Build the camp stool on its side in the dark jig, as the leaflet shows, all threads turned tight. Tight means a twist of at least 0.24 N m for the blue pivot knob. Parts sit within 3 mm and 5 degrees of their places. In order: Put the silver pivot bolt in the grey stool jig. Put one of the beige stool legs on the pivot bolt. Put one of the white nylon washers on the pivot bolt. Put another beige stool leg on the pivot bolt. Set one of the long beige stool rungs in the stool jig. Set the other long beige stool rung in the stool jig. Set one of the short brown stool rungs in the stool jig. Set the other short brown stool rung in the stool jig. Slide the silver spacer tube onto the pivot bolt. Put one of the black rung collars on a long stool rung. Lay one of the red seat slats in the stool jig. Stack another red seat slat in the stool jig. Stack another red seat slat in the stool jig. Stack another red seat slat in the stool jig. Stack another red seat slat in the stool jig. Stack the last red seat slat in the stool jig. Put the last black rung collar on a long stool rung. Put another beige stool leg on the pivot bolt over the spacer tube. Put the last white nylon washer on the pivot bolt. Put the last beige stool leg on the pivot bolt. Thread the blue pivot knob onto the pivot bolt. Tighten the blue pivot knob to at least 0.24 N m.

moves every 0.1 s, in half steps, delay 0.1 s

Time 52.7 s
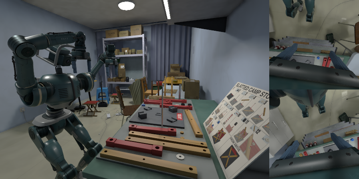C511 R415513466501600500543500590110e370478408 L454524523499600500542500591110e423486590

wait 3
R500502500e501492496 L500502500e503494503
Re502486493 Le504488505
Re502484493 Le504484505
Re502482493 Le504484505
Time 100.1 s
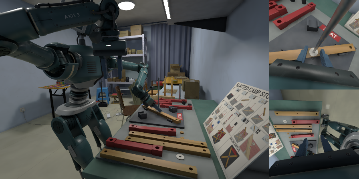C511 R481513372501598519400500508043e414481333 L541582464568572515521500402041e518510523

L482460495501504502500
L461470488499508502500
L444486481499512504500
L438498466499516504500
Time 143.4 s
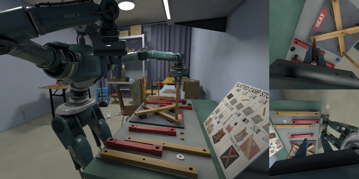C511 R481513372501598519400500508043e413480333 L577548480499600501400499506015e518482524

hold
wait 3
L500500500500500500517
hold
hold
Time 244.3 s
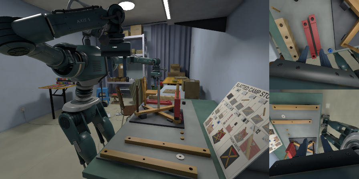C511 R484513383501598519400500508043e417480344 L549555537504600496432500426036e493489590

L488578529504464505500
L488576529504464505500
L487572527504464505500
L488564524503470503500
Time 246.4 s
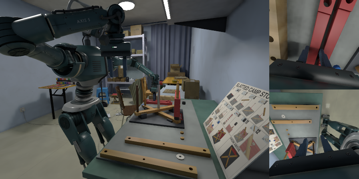C511 R484513383501598519400500508043e417480344 L545588544499600501468500405036e497496588

L500500500
hold
L500506500
L500512500
L500516500
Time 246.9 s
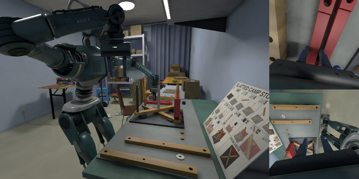C511 R484513383501598519400500508043e417480344 L545589544499600500468500405036e497496588

L501516502
hold
hold
hold
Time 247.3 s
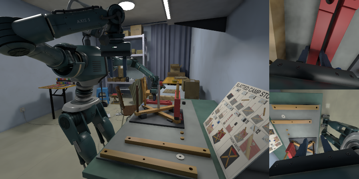C511 R484513383501598519400500508043e417480344 L545592545499600500468500405036e498497587

L500500500500500500464
hold
hold
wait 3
L500490500
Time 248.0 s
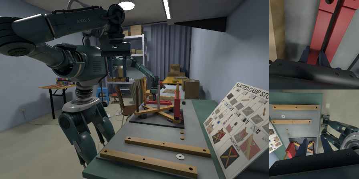C511 R484513383501598519400500508043e417480344 L545592545499600500468500405031e498497587

L499478498e499488502
L501456496500502500500
L499438488500506500500
L495428468500516500500
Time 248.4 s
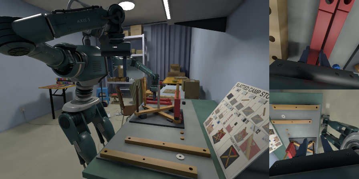C511 R484513383501598519400500508043e417480344 L545585544499600501467500406031e497495588

L493424446500526500500
L489426428500534500500
L489430420500538500500
L489434418500538500500
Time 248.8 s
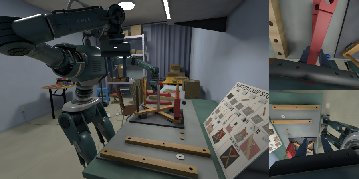C511 R484513383501598519400499508043e417480344 L543570532499600501449500414031e497492587

L489434418500538500500e538468458
L491434419500538500500
L490434417500540500500
L492436417500540500500
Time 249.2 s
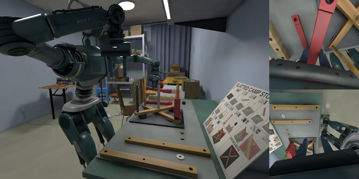C511 R484513383501598519400500508043e417480344 L541556514500600501427500432031e505486579

L497436420500540500500
L509440424500538500500
L520444427498538501500
L536446429498538501500
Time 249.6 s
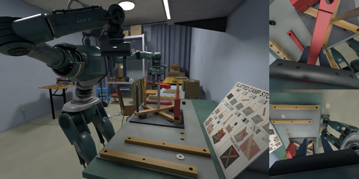C511 R484513383501598519400500508043e417480344 L542543497500600501410500456031e512480567

L547446434500538500500
L554446434500540500500e523474422
L554448436500540500500
L555450438499538498500
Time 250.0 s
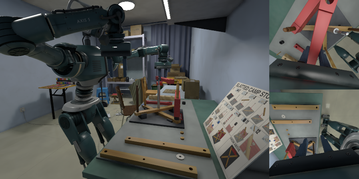C511 R484513383501598519400500508043e417480344 L552532483499600501401499484031e518475552

L557452438499538498500
L557464438499538498500
L554478441500536500500
L546496449500532500500
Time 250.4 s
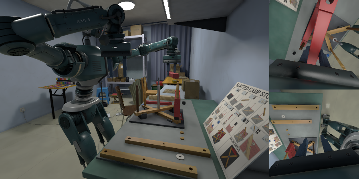C511 R484513383501598519400500508043e417480344 L564523470499600501401499512031e521472533

L538506460499526498500
L528510473499518498500
L516506485499510498500
L508504491
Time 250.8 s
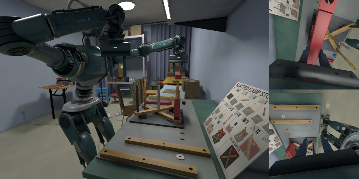C511 R484513383501598519400500508043e417480344 L571524462500600501404499528031e521475518

hold
hold
hold
hold
L497504497
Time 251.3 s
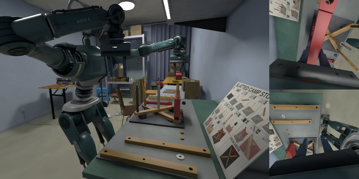C511 R484513383501598519400500508043e417480344 L572524461500600501404500529031e521475516

L496510493498502501500
L495522491
L496528493
L497528497
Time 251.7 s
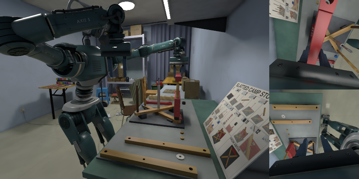C511 R484513383501598519400500508043e417480344 L571528460500600500405500530031e521477516

L499526498
L500526500
L500526500
L501526502
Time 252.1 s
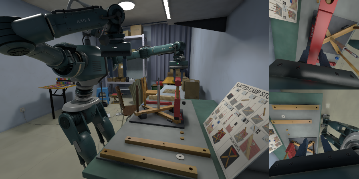C511 R484513383501598519400500508043e417480344 L571533460500600500405500530031e522479517

L501524502
L500518500
L500514500
hold
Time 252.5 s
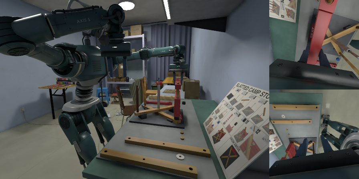C511 R484513383501598519400500508043e417480344 L571538460500600501405500530031e522482517

hold
L500506500499500502500
hold
hold
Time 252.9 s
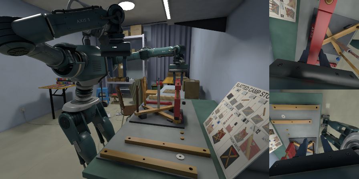C511 R484513383501598519400500508043e417480344 L571538460500600501405500530031e522482517

L500500500
L500494500496502501500
L500492500494502502500
L500490500
hold
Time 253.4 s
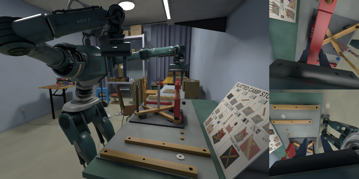C511 R484513383501598519400499508043e417480344 L571537460499600499405500531031e522482518

hold
hold
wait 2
L499504498
L497508497
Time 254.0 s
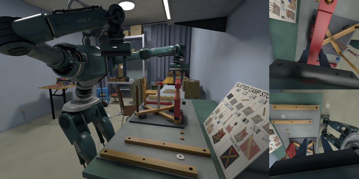C511 R484513383501598519400500508043e417480344 L571537460499600499405500531031e522481518

L498512499
L500510500
L500506500
hold
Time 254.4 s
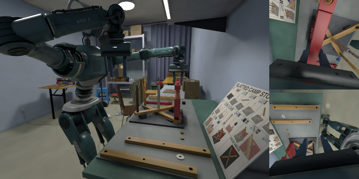C511 R484513383501598519400500508043e417480344 L570539460499600499405500531031e522482518

hold
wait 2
L500508500
L500516500
L500532500
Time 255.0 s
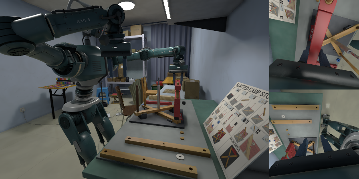C511 R484513383501598519400500508043e417480344 L570539460499600499405500531031e522483518

L500542500
L500544500
L500536500
L500524500
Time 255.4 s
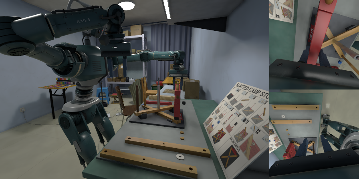C511 R484513383501598519400500508043e417480344 L570547460499600499405500531031e523487518

L500516500
hold
L500502500500500500512
hold
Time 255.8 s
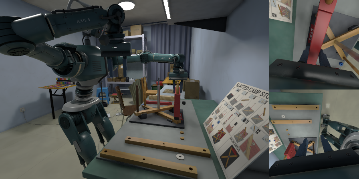C511 R484513383501598519400500508043e417480344 L570551460499600499405500531031e523488518

hold
hold
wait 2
L499490502
L499480504500498500500
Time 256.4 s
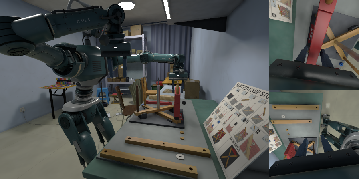C511 R484513383501598519400500508043e417480344 L570551460499600499405500531043e523489518

L497462511500492500500
L491446519500486500500
L486434537500478500500
L482430553501470502507e495452560
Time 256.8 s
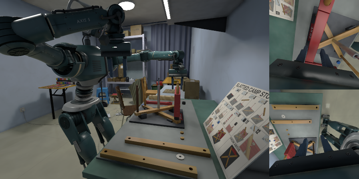C511 R484513383501598519400500508043e417480344 L569544462499600499403500526043e523485521

L480438560501464502500
L478452561500462500500
L479478562500460500500
L479502564501460502500
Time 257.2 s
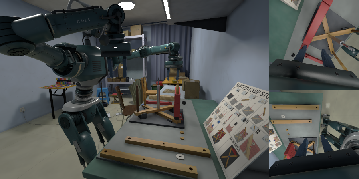C511 R484513383501598519400500508043e417480344 L565531473500600499400500501050e522476535

L481530562501462502500
L481548562502462501500
L480558560502462501500
L481562562500462500500
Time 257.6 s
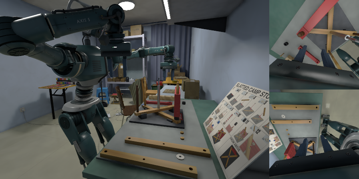C511 R484513383501598519400500508043e417480344 L561535487500600499404499473050e519477550

L479564562500462500500
L479566562501460502500
L480564560501462502500
L480564560500462500500
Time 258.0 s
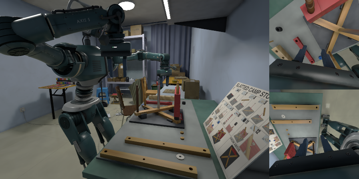C511 R484513383501598519400500508043e417480344 L556549500499600500415499447050e515482562

L478562561500462500500
L479564562500460500500
L479564562501462502500e472516541
L480564560501462502500
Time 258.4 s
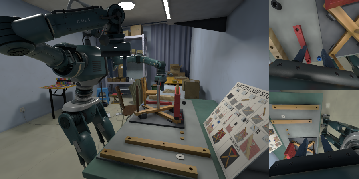C511 R484513383501598519400500508043e417480344 L552562513499600500434499425050e510488573

L481560558500462500500
L479560558502464499500
L483554549502470499500
L488546537500476500500
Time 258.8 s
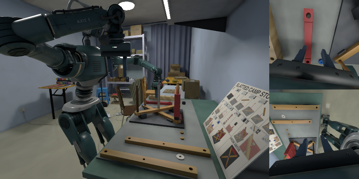C511 R484513383501598519400500508043e417480344 L547576526499600500457499410050e504492580

L491532526500484500500
L495520518500490500500
L498510507
hold
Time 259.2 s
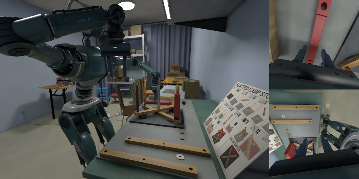C511 R484513383501598519400500508043e417480344 L545583532499600500469500405050e502495583

hold
hold
hold
L500504500
L500512500
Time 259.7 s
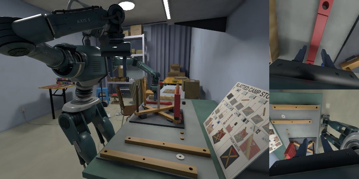C511 R484513383501598519400500508043e417480344 L545583532499600500470500405050e502495583

L500522500
L501530498500502500500
L502530499
L500526500
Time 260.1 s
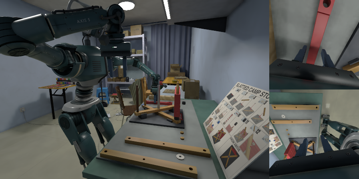C511 R484513383501598519400500508043e417480344 L545588532499600500469500405050e503496582

L500520500
L500514500
hold
hold
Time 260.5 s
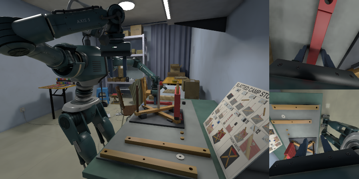C511 R484513383501598519400500508043e417480344 L545592532499600500469500405050e504498581

L500500500500500500460
L500500500500500500460
L500500500500500500460
L500500500500500500460
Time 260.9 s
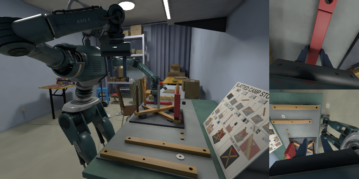C511 R484513383501598519400500508043e417480344 L545592532499600500469500405036e504498581

hold
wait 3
L501492498500502500500
L507480496500504500500
L520464490498510501500
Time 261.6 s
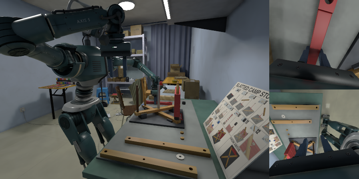C511 R484513383501598519400500508043e417480344 L545592532499600500468500405031e504498581

L535452486500514500500
L555442474500524500500e527478471
L570436467500530500500e535478456
L579432462500534500500e539478447
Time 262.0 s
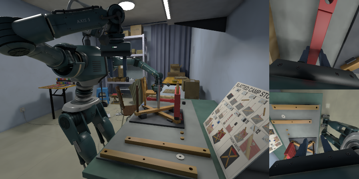C511 R484513383501598519400500508043e417480344 L552583529499600500458499409031e506495578

L581432462500536500500
L582430461499538498500
L583430463499536498500
L581432464499536498500
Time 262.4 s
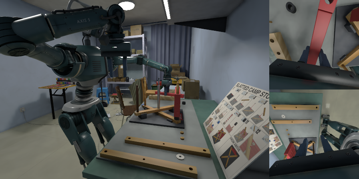C511 R484513383501598519400500508043e417480344 L570568521498600500436499423031e514491566

L581432462500538500500
L575430457500538500500
L566428454499538498500
L541428446501538498500
